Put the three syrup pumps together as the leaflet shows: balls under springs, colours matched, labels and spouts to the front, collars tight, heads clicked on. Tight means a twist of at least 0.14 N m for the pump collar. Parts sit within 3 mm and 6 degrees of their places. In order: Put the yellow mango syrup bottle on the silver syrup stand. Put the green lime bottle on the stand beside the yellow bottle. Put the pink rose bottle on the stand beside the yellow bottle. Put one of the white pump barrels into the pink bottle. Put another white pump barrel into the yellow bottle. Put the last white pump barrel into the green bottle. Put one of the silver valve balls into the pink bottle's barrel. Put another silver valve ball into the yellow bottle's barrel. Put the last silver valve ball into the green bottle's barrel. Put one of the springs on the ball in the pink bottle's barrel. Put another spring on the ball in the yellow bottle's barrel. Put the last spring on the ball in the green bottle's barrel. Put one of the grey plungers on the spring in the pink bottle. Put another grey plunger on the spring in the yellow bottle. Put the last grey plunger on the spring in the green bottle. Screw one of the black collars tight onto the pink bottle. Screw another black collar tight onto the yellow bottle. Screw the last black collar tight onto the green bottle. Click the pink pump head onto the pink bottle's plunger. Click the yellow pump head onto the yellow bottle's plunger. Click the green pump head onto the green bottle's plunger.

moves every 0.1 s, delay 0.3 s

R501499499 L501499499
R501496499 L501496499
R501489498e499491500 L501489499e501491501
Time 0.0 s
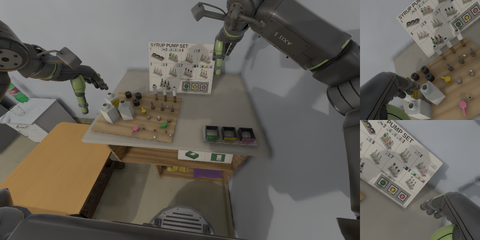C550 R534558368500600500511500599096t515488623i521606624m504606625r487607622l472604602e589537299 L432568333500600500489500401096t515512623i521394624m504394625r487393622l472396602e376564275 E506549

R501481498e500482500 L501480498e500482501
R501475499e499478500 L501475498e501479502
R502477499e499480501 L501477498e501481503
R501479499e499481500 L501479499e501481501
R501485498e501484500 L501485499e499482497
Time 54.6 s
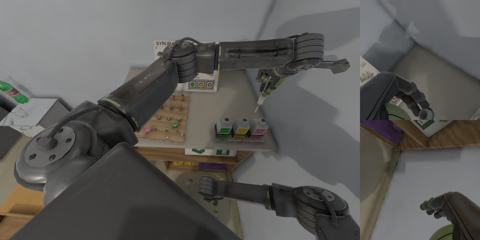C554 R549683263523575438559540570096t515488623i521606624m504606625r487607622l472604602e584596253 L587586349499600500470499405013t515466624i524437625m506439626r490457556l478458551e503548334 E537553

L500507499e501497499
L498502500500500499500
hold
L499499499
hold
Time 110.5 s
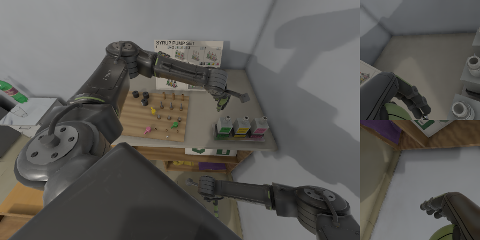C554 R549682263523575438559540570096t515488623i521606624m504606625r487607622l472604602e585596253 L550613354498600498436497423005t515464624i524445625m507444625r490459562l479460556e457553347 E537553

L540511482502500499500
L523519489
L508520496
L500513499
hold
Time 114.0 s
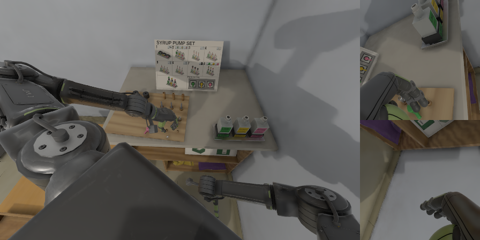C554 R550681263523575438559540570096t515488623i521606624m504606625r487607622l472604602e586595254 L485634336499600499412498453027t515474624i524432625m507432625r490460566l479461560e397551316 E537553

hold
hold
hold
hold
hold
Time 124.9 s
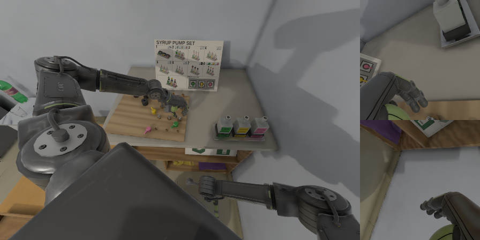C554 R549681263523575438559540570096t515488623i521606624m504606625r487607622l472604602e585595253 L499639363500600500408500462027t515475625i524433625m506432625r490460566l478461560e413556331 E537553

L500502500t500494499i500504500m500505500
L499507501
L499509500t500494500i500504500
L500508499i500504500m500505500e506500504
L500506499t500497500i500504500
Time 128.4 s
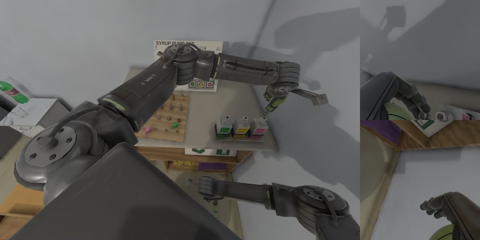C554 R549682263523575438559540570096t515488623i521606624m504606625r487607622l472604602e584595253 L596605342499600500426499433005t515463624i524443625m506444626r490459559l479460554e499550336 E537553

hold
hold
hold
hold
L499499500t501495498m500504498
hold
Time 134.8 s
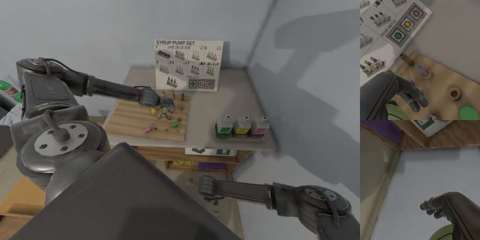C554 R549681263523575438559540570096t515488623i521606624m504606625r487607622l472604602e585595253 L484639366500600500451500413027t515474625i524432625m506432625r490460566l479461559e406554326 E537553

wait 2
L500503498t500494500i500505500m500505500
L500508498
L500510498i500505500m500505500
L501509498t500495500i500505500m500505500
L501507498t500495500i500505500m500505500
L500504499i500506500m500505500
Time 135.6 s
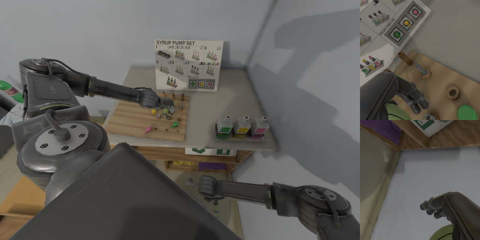C554 R549681263523575438559540570096t515488623i521606624m504606625r487607622l472604602e585595253 L484641366500600500451500413020t515470625i524436626m506435625r490460566l479461559e407555326 E537553

Lt500495500i500506500m500505500
L500499499t500495500i500506500m500505500
Lt499500500i500506500m500503500
Lt500495498i499502499m500502499
Lt500492497i499502498m500502498r500500497l500500498
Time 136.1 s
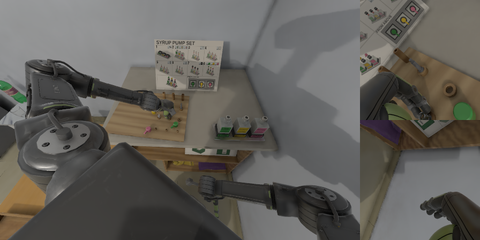C554 R549681263523575438559540570096t515488623i521606624m504606625r487607622l472604602e585595253 L484645365500600500451500413006t516464625i524444626m506443626r490460566l479461559e408556327 E537553

hold
L500497498t501493498r500500497l501500497
L501487498t501495498r500500497
L504476498l501500498
L513464495
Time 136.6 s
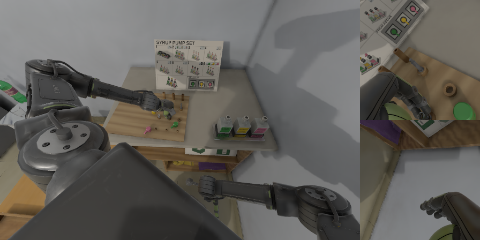C554 R549681263523575438559540570096t515488623i521606624m504606625r487607622l472604602e585595253 L484645365500600500451500413004t515463624i524445625m506443625r490460563l479461558e408556327 E537553

L525456493500501500500m500503499r500499498l500499498
L537457490e515494514
L547461487500501500500e529494523
L553466486500501500500
L555471486500501501500
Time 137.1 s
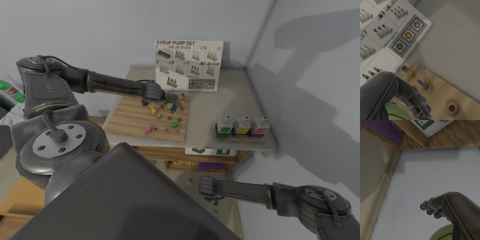C554 R549681263523575438559540570096t515488623i521606624m504606625r487607622l472604602e586595253 L490630364500600500451500413004t516463624i524445625m506443625r490460561l479461555e407554327 E537553

L557475485
L558478484500501500500
L558481484e558493518
L559483485500501500500e561491513
L560485485e563494507
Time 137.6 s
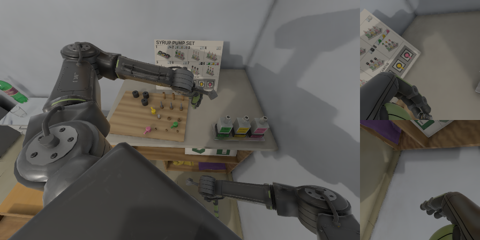C554 R549681263523575438559540570096t515488623i521606624m504606625r487607622l472604602e585595253 L521612356500600500450500414004t516463624i524445625m506443625r490459560l479460554e429551341 E537553

L560488484500501499500e561497502
L560491484e562498496
L559494484501501500500e559500492
L552499486501502500500e551501489
L542504488
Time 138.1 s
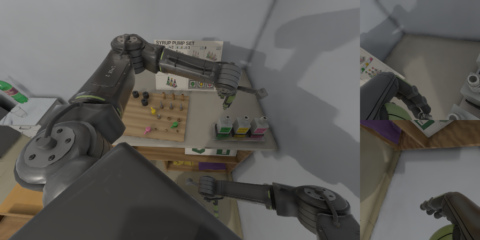C554 R549682263523575438559540570096t515488623i521606624m504606625r487607622l472604602e585595253 L554605349500600499448500414004t516463624i524445625m506443625r490459560l479460554e462549347 E537553

L525510493
L510512497
L501508499
L499502499
hold
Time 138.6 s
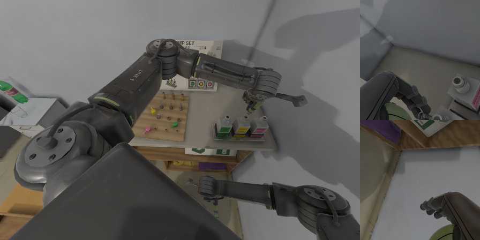C554 R549681263523575438559540570096t515488623i521606624m504606625r487607622l472604602e584595253 L575607343499600500447500415004t516463624i524445625m506443625r490459560l479460554e487549342 E537553

hold
hold
Lm500504498r500499499
hold
L499500499
hold
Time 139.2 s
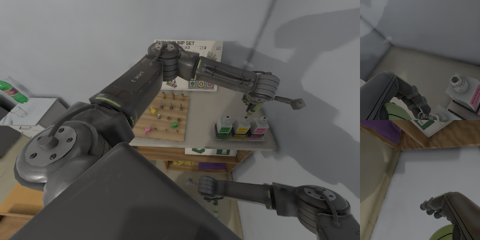C554 R549681263523575438559540570096t515488623i521606624m504606625r487607622l472604602e584595253 L576608343500600500447500415004t516463624i524445625m506443625r490459560l479460554e487551341 E537553

L499499499
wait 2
L500500499
L501502498502500499500
L501504497
L500505497
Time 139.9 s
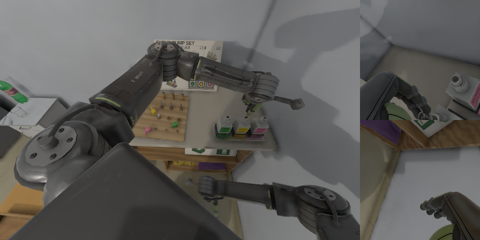C554 R549681263523575438559540570096t515488623i521606624m504606625r487607622l472604602e584595253 L576609343500600500447500415004t516463624i524445625m507443625r490459559l479460554e487551342 E537553

L499504499501500500500
L499503500
L500502500
L500502500
L500502499
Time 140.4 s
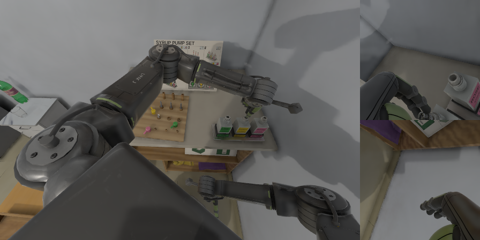C554 R549681263523575438559540570096t515488623i521606624m504606625r487607622l472604602e584595253 L576611343501600503447503415004t516463624i524445625m507443625r490459559l479460554e488552341 E537553

L499502499
L499503499
L500503499
L500503499
hold
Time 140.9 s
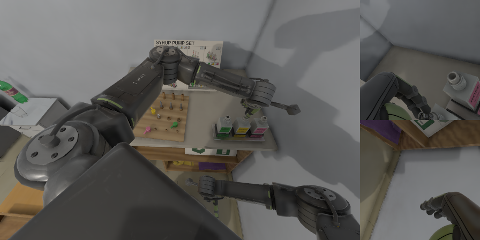C554 R549681263523575438559540570096t515488623i521606624m504606625r487607622l472604602e584595253 L576613343501600503447503415004t516463624i524445625m507443625r490459559l479460554e488553341 E537553

hold
Lt501495499
Lt500498500i500501500m500502500
L500498499t500501500i500499500m500499500
L500497499t500502500i500498500m500497500
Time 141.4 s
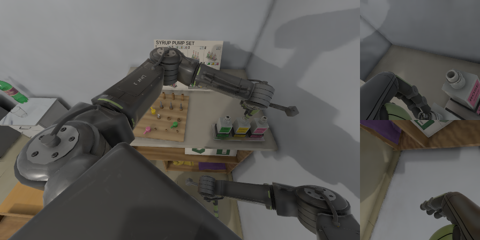C554 R549681263523575438559540570096t515488623i521606624m504606625r487607622l472604602e584595253 L576614343501600503447503415004t516463624i524445625m507443625r490459559l479460554e488554341 E537553

Lt500504500i500495500m500495500
L499497498t500510500i500487500m500489500r500500502l500500502
L498495499t499508500i500489500m500491500r500500503
L494490500i499493500r500500504
L486487502m500499500l500500502
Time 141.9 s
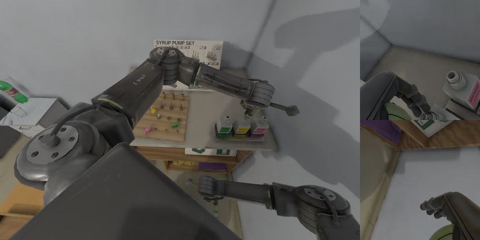C554 R549681263523575438559540570096t515488623i521606624m504606625r487607622l472604602e584595253 L576614343501600503447503415012t516467624i524441625m507439625r490459559l479460554e488554341 E537553

L472487505500501500500e474491509
L457490509r500500502l500500502e458490512
L447494511499501500500e448493511
L442497512
L441500513r500501501l500500501
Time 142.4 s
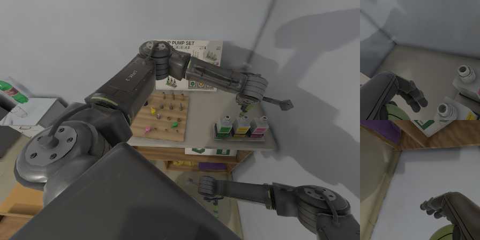C554 R549681263523575438559540570096t515488623i521606624m504606625r487607622l472604602e584595253 L567609345501600503446503416027t515474624i523432625m507432625r490459563l478460557e481551344 E537553

L442502512499501501500
L442504512r500501501l500501501e440500492
L443505512500501500500e439497487
L443506512500501500500l501501501
L442508512
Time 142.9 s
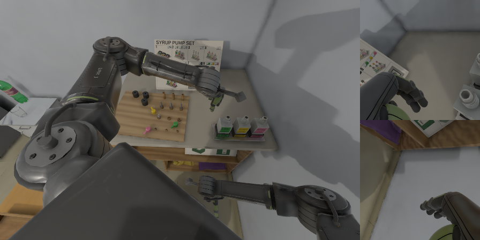C554 R549681263523575438559540570096t515488623i521606624m504606625r487607622l472604602e585595253 L536609352501600501445502416027t515474624i523432625m507432625r490459565l478460559e449550346 E537553

L443510512500501501500
L444512512
L444514512
L445517511499501500500
L447521511
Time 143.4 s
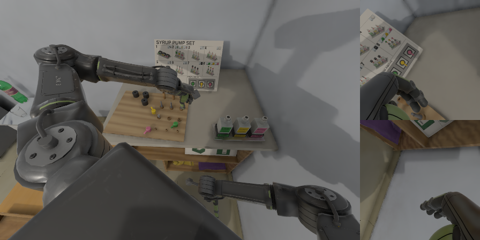C554 R549681263523575438559540570096t515488623i521606624m504606625r487607622l472604602e585595253 L504614360501600501443501418027t515474624i523432625m507432625r490460566l479461560e417550334 E537553

L450526511
L459532509
L471534506
L485529503500501500500
L495521500
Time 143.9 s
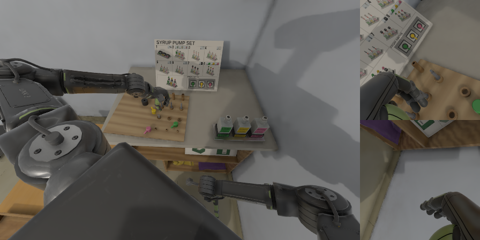C554 R549681263523575438559540570096t515488623i521606624m504606625r487607622l472604602e586595253 L478625366501600500443500418027t515474624i523432625m507432625r490460566l479461560e397550316 E537553

L500511499
hold
hold
hold
hold
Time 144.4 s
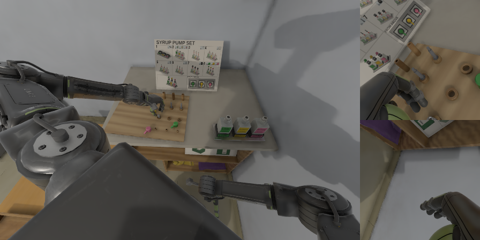C554 R550681263523575438559540570096t515488623i521606624m504606625r487607622l472604602e586595253 L470639368501600500442500419027t515474624i523432625m507432625r490460566l479461560e397551316 E537553

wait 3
L500503498t500495500i500505500m500505500
L500508498
L499510498t500495500i500505500m500505500
L500509498t500496500i500505500m500505500
L500507498t500496500i500505500m500505500
L500505499t500496500i500506500m500505500
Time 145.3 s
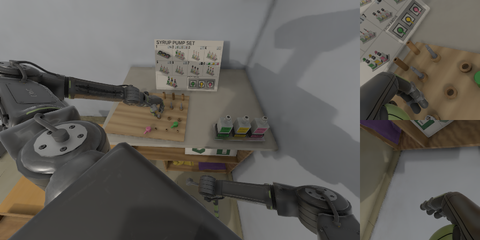C554 R550681263523575438559540570096t515488623i521606624m504606625r487607622l472604602e586595253 L470640368501600500442500419022t515472624i523434626m507435625r490460566l479461560e398551317 E537553

Lt500496500i500506500m500505500
Lt500496500i500506500m500505500
Lt500501500i500503500m500505500
Lt500496499i500502499m499501499l500500499
Lt501492497i499503498m499501498r500500497l500500498
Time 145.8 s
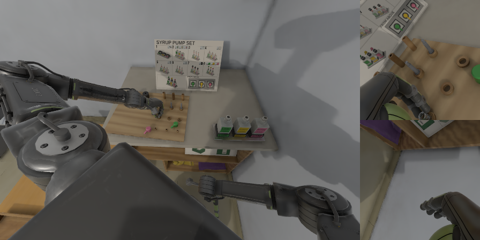C554 R549681263523575438559540570096t515488623i521606624m504606625r487607622l472604602e586595253 L469645368501600500442500419008t515466624i524442626m507442625r490460566l479461560e399552319 E537553

Li499502499l500500497
L500497498t501492498i499504499m500503499r500500497
L501488498m500504499r500500497l501500497
L504478498t500494499
L515469494500499501500r500499498l500499498
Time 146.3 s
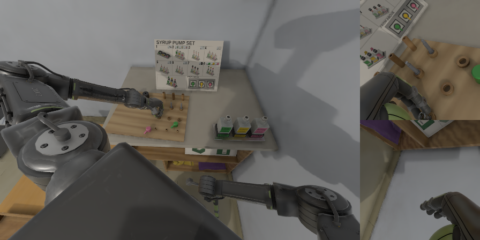C554 R549681263523575438559540570096t515488623i521606624m504606625r487607622l472604602e586595253 L469645368501600500442500419005t515464624i524444626m506444625r490460564l479461558e399552319 E537553

L528463491
L540463488
L547466486500499500500t501493498r499499498l500499499
L550470485e526499528
L551472485e534496532
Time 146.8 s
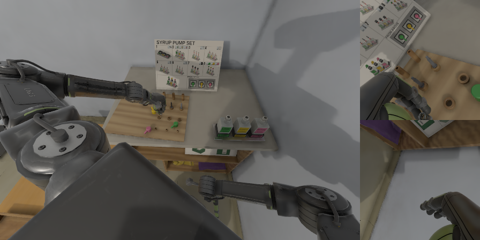C554 R550681263523575438559540570096t515488623i521606624m504606625r487607622l472604602e586595253 L476632366500600500443500418005t515464625i524445626m506445625r491459560l479460555e398551317 E537553

L553475484
L554478483499499500500
L554478483
L555480484500499500500
L555483484e559494522
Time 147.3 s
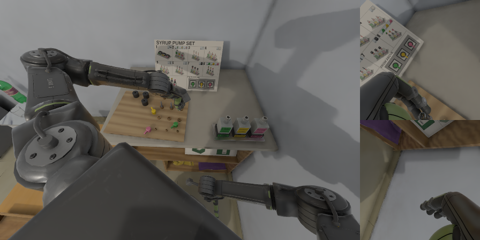C554 R549682263523575438559540570096t515488623i521606624m504606625r487607622l472604602e585595253 L500618359500600500444500417005t515464625i524445626m506445625r490459559l478459554e413551332 E537553

L556484484e561492516
L556486484501499500500e563492511
L554490483
L547494485500499500500
L536501488
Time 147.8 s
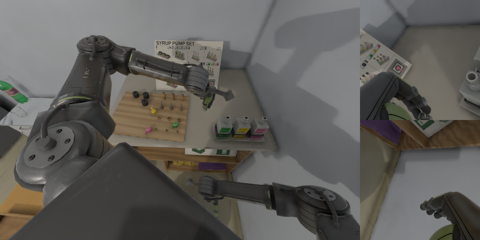C554 R549682263523575438559540570096t515488623i521606624m504606625r487607622l472604602e585595253 L533607350500600500445500417005t515464625i524445626m506445625r490459559l478459554e444548345 E537553

L521507493
L508511497
L501508499
hold
hold
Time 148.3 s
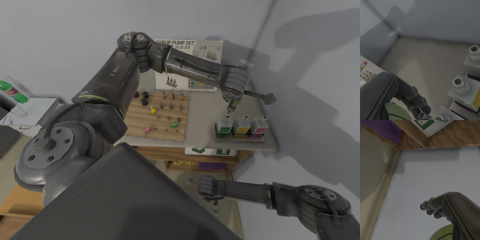C554 R549681263523575438559540570096t515488623i521606624m504606625r487607622l472604602e584595253 L555606344499600500446499416005t515464625i524445626m506445625r490459559l478459554e467547346 E537553

hold
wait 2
L500499498
L500499498500499500500
hold
hold
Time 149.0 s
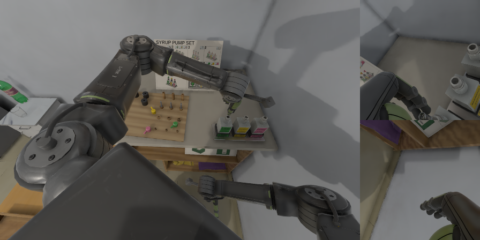C554 R549681263523575438559540570096t515488623i521606624m504606625r487607622l472604602e585595253 L555608344500600500446500416005t515464625i524445626m506445625r490459559l478459554e468549346 E537553

hold
L500502498501500500500
L500504498502500500500
L500505497502500499500
L500504498
L500504499
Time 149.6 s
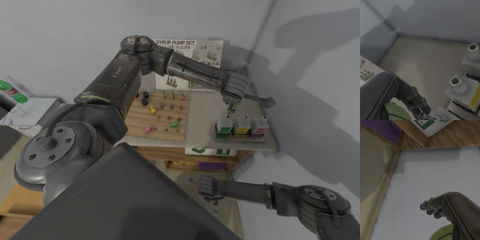C554 R549681263523575438559540570096t515488623i521606624m504606625r487607622l472604602e585595253 L555608344500600500447500415005t515464625i524445626m506445625r490459559l478459554e469549346 E537553

L500503500e501498500
L500503499
L500501499
L500502500
L500502500
